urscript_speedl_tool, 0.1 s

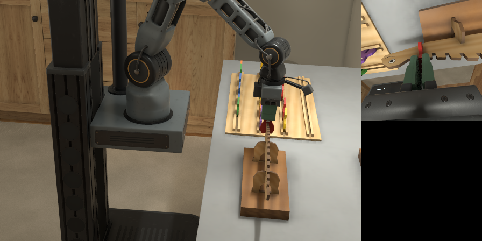R 266 748 1501, 0 100 0, -13 0 -99, 6. Base. Camera 888, 1 46 89, 100 -2 0

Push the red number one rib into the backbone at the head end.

speedl(in_tool([0.000, 0.000, 0.003, 0.00, 0.00, 0.00]), a=5)
rq_move(212)
set_base([0.000, 0.000, 0.00])
